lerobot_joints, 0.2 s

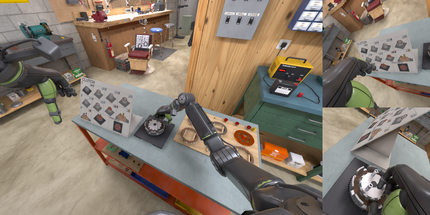R joints 38 15 -17 78 51 -83 -28, 559 -127 105, -11 11 -99, 67 75 1, 16, tips 17 25 107, 17 69 108, 6 43 74, -10 41 63, -22 39 59. L joints 103 53 -66 122 81 -101 65, 424 193 426, 0 -1 -100, -100 0 0, 96, tips 15 12 123, 21 -106 124, 4 -106 125, -13 -107 122, -28 -104 102. Torso joints 462. Base. Camera 105 -18 657, 72 -17 -67, -22 -97 0
{"right_j1.pos": 38.0, "right_j2.pos": 15.0, "right_j3.pos": -16.9, "right_j4.pos": 77.7, "right_j5.pos": 50.6, "right_j6.pos": -82.7, "right_j7.pos": -28.4, "right_grip.pos": 17, "right_thumb_x.pos": 16.6, "right_thumb_y.pos": 24.9, "right_thumb_z.pos": 106.5, "right_index_x.pos": 16.9, "right_index_y.pos": 69.1, "right_index_z.pos": 108.0, "right_middle_x.pos": 6.4, "right_middle_y.pos": 43.3, "right_middle_z.pos": 73.6, "right_ring_x.pos": -10.1, "right_ring_y.pos": 40.8, "right_ring_z.pos": 62.8, "right_little_x.pos": -21.7, "right_little_y.pos": 39.1, "right_little_z.pos": 58.6, "left_j1.pos": 103.2, "left_j2.pos": 52.8, "left_j3.pos": -65.7, "left_j4.pos": 121.8, "left_j5.pos": 80.6, "left_j6.pos": -101.4, "left_j7.pos": 65.2, "left_grip.pos": 100, "left_thumb_x.pos": 15.0, "left_thumb_y.pos": 12.0, "left_thumb_z.pos": 123.1, "left_index_x.pos": 21.1, "left_index_y.pos": -105.6, "left_index_z.pos": 124.2, "left_middle_x.pos": 4.0, "left_middle_y.pos": -106.2, "left_middle_z.pos": 125.3, "left_ring_x.pos": -12.6, "left_ring_y.pos": -106.9, "left_ring_z.pos": 121.5, "left_little_x.pos": -28.2, "left_little_y.pos": -104.4, "left_little_z.pos": 102.2, "t1.pos": 461.6, "forward.pos": 0.0, "left.pos": 0.0, "turn_left.pos": 0.0}

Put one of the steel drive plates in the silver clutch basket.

{"right_j1.pos": 38.9, "right_j2.pos": 15.2, "right_j3.pos": -16.8, "right_j4.pos": 78.6, "right_j5.pos": 50.9, "right_j6.pos": -84.2, "right_j7.pos": -27.3, "right_grip.pos": 17, "right_thumb_x.pos": 16.4, "right_thumb_y.pos": 24.9, "right_thumb_z.pos": 106.0, "right_index_x.pos": 16.8, "right_index_y.pos": 68.7, "right_index_z.pos": 108.1, "right_middle_x.pos": 6.4, "right_middle_y.pos": 43.3, "right_middle_z.pos": 73.8, "right_ring_x.pos": -10.1, "right_ring_y.pos": 40.8, "right_ring_z.pos": 64.8, "right_little_x.pos": -21.3, "right_little_y.pos": 39.1, "right_little_z.pos": 59.7, "left_j1.pos": 103.2, "left_j2.pos": 52.8, "left_j3.pos": -65.7, "left_j4.pos": 121.8, "left_j5.pos": 80.6, "left_j6.pos": -101.4, "left_j7.pos": 65.2, "left_grip.pos": 100, "left_thumb_x.pos": 15.0, "left_thumb_y.pos": 11.9, "left_thumb_z.pos": 123.1, "left_index_x.pos": 21.1, "left_index_y.pos": -105.6, "left_index_z.pos": 124.2, "left_middle_x.pos": 4.0, "left_middle_y.pos": -106.2, "left_middle_z.pos": 125.3, "left_ring_x.pos": -12.6, "left_ring_y.pos": -106.9, "left_ring_z.pos": 121.5, "left_little_x.pos": -28.2, "left_little_y.pos": -104.3, "left_little_z.pos": 102.2, "t1.pos": 461.6, "forward.pos": 0.0, "left.pos": -0.1, "turn_left.pos": 0.0}
